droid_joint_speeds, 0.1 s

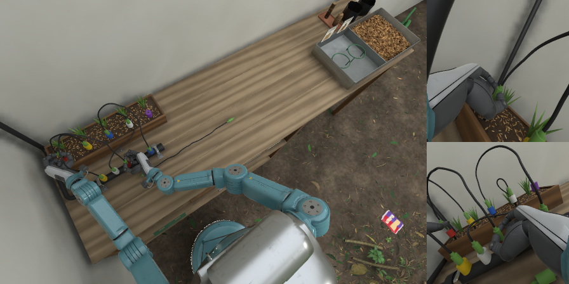R joints 64 -11 -79 55 -31 -45 164, 650 186 72, 53 79 -29, 84 -53 10, 1, tips 19 36 105, 19 59 107, 7 46 62. L joints 52 11 1 63 -20 -27 95, 789 364 144, 90 -29 -32, -37 -91 -21, 2, tips 20 -35 106, 19 -58 108, 7 -45 62. Torso joints 267. Base. Camera 241 79 1047, 26 -26 -93, -56 -82 7

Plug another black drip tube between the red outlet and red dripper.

[0.00, 0.00, 0.00, 0.00, 0.00, 0.00, 0.00, 1.00, 0.000, 0.000, 0.000, 0.000, 0.000, 0.000, 0.000, 0.000, 0.000, 0.00, 0.00, 0.00, 0.00, 0.00, 0.00, 0.00, 1.00, -0.004, 0.027, 0.016, -0.003, -0.021, 0.017, 0.000, 0.000, 0.000, 0.000, 0.000, 0.000, 0.00]
